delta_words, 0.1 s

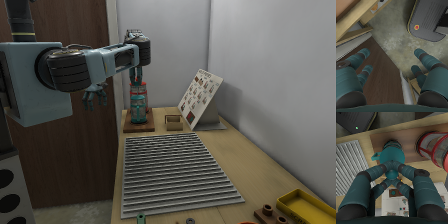R -163 199 1084, 0 100 0, 1 0 100, 0, tips 19 -4 130, 19 5 130, -19 4 130, -19 -5 130. L -385 321 1080, 0 100 0, -43 0 -90, 80, tips 19 48 131, 19 -48 131, -19 -48 131, -19 48 131. Base. Camera 1201, 0 32 95, 100 1 0

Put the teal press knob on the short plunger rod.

R down 27 tipaway 0t500524485i500465473m500464471r500536472 L right 0 tipaway 0 open 1t500500500i500500500m500500500r500500500 B500500500
